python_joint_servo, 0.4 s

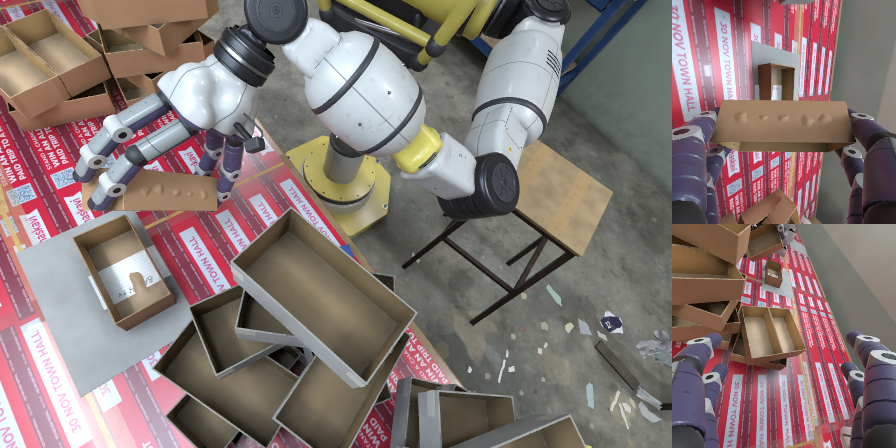R joints 10 69 34 105 106 -88 34, 616 -666 258, 61 55 -57, 79 -44 43, 202, tips 30 -117 235, 29 116 235, -29 116 235, -29 -116 235. L joints 82 9 -60 94 -136 93 47, 853 -77 187, 66 -23 -71, 65 -29 70, 189, tips 30 107 237, 29 -108 237, -29 -103 237, -29 102 238. Torso joints 496. Camera 1055 262 762, -47 -8 -88, -48 86 18
right.servo_j([0.183, 1.211, 0.596, 1.832, 1.855, -1.538, 0.600])
right.gripper.move(0.202)
right.move_thumb(0.030, -0.117, 0.235)
right.move_index(0.029, 0.116, 0.235)
right.move_middle(-0.029, 0.116, 0.235)
right.move_ring(-0.029, -0.116, 0.235)
left.servo_j([1.424, 0.155, -1.049, 1.640, -2.375, 1.625, 0.824])
left.gripper.move(0.189)
left.move_thumb(0.030, 0.107, 0.237)
left.move_index(0.029, -0.108, 0.237)
left.move_middle(-0.029, -0.103, 0.237)
left.move_ring(-0.029, 0.102, 0.238)
torso.move(0.496)

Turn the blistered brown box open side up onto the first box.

right.servo_j([0.179, 1.202, 0.603, 1.835, 1.851, -1.539, 0.597])
left.servo_j([1.469, 0.077, -1.100, 1.530, -2.445, 1.671, 1.314])
left.gripper.move(0.174)
left.move_thumb(0.030, 0.099, 0.239)
left.move_index(0.029, -0.097, 0.240)
left.move_middle(-0.029, -0.091, 0.240)
left.move_ring(-0.029, 0.092, 0.240)
torso.move(0.498)
